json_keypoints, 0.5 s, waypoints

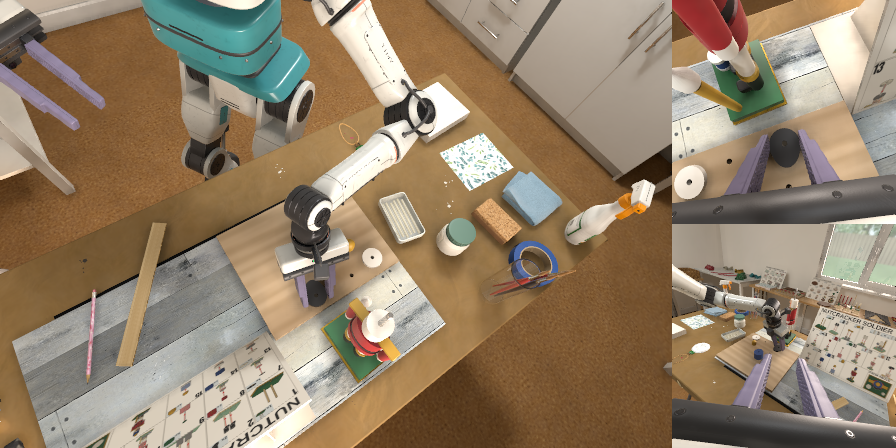R 428 44 337, 6 91 -40, 100 -6 0, 40. L 445 476 39, 23 25 -94, 74 -67 1, 46. Base. Camera 635 518 801, -43 -9 -90, -43 90 11
{"right": {"points": [420.6, -65.6, 385.1, 397.9, 46.1, 337.0, 457.9, 42.2, 337.3]}, "left": {"points": [417.5, 446.0, 152.2, 469.9, 453.4, 39.6, 421.0, 498.0, 39.2]}, "base": [0.0, 0.0, 0.000]}

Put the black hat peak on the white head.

{"right": {"points": [420.5, -65.6, 385.1, 397.8, 46.1, 337.0, 457.9, 42.2, 337.3]}, "left": {"points": [415.6, 449.1, 200.5, 465.4, 455.7, 88.0, 427.0, 497.1, 87.6]}, "base": [-0.1, 0.0, 0.000]}
